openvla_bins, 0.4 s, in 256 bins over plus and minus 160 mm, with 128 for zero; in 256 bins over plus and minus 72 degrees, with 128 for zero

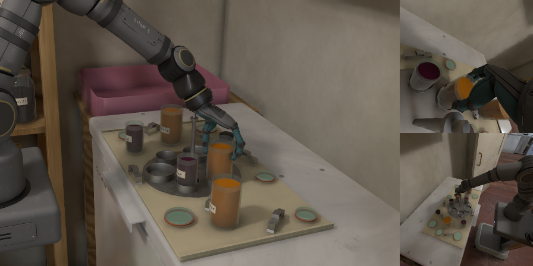R 47 40 1133, -5 92 38, 95 16 -27, 52, tips 12 6 105, 18 72 105, 3 71 105. Base. Camera 562, 5 -92 -39

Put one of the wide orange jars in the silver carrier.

128 125 127 128 128 128 190 127 100 133 129 147 131 127 142 130 128 128 128
